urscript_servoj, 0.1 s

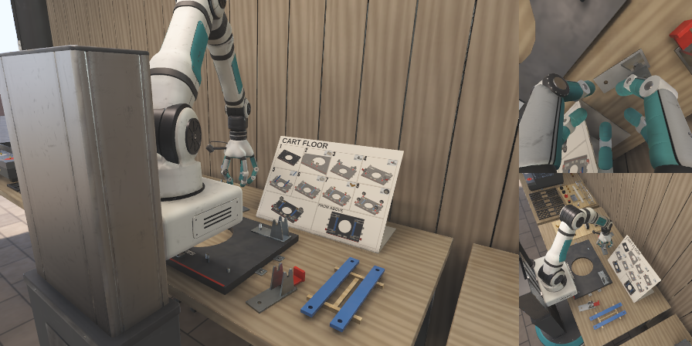R joints -25 31 107 0 42 35, 525 217 115, 0 0 -100, 98 -18 0, 54, tips 0 -35 146, 33 -11 146, 21 28 147, -20 28 147, -33 -11 146. Torso joints 693. Base. Camera -315 -508 464, 77 58 -28, 60 -80 1
servoj([-0.4374, 0.5421, 1.8723, -0.0037, 0.7287, 0.6187])
rq_move(168)
set_thumb([0.000, -0.035, 0.146])
set_index([0.033, -0.011, 0.146])
set_middle([0.021, 0.028, 0.147])
set_ring([-0.020, 0.028, 0.147])
set_little([-0.033, -0.011, 0.146])
set_torso([0.693])
set_base([0.000, 0.000, 0.0000])

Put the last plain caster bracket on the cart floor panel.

servoj([-0.5002, 0.6447, 1.7217, 0.0004, 0.7752, 0.7093])
set_thumb([0.000, -0.035, 0.147])
set_index([0.032, -0.011, 0.146])
set_middle([0.020, 0.028, 0.147])
set_ring([-0.020, 0.028, 0.146])
set_little([-0.032, -0.010, 0.146])
set_base([0.000, 0.000, 0.0001])
